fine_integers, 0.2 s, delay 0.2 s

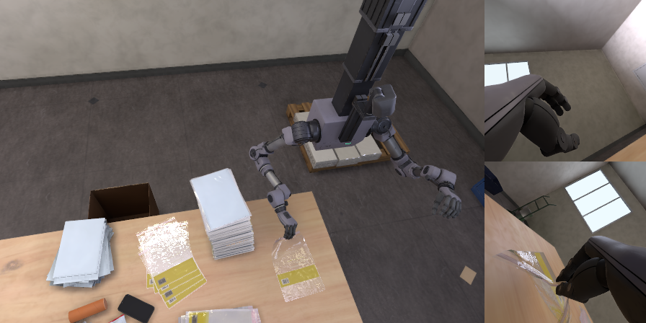R 450 -339 72, 68 -12 -73, 67 50 55, 0, tips 14 37 125, 21 50 126, 5 49 126, -11 47 122, -28 49 110. L 589 242 437, 63 -63 -45, -49 12 -86, 40, tips 15 -19 124, 23 -74 126, 5 -75 125, -13 -75 122, -34 -75 109. Base. Camera 1002 -799 1608, -57 16 -81, 19 98 6
45037,-33911,7185,12499,20627,3488,0,1397,3726,12542,2065,5012,12556,500,4934,12608,-1076,4719,12199,-2837,4853,10951,58909,24194,43720,-12352,21315,-14715,4033,1510,-1902,12410,2291,-7402,12577,500,-7467,12530,-1328,-7495,12174,-3392,-7496,10924,0,0,0

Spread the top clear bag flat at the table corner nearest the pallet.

46001,-32144,5589,14243,19884,4602,0,1557,4583,12275,2072,4497,12383,500,4679,12454,-1030,4719,12199,-2836,4877,10948,58910,24208,43730,-12348,21315,-14727,4087,1520,-1897,12407,2301,-7414,12579,500,-7461,12534,-1344,-7479,12172,-3409,-7475,10925,-25,-15,0
